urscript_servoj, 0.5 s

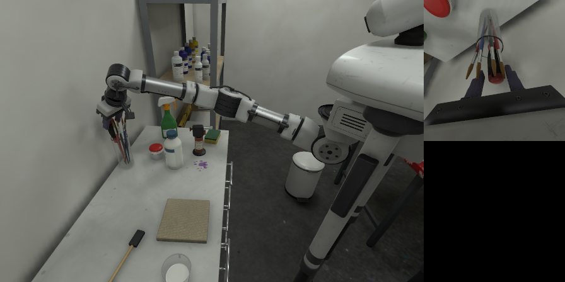R joints -22 101 -77 41 -114 84 -143, 845 494 1072, 48 16 -86, -41 91 -6, 46. Torso joints 610. Camera 55 643 1463, 64 -53 -56, -63 -78 1
servoj([-0.3848, 1.7592, -1.3515, 0.7129, -1.9815, 1.4736, -2.4993])
rq_move(149)
set_torso([0.610])

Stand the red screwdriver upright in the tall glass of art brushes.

servoj([-0.2749, 1.8192, -1.3090, 0.9344, -1.9467, 1.5372, -2.4049])
rq_move(126)
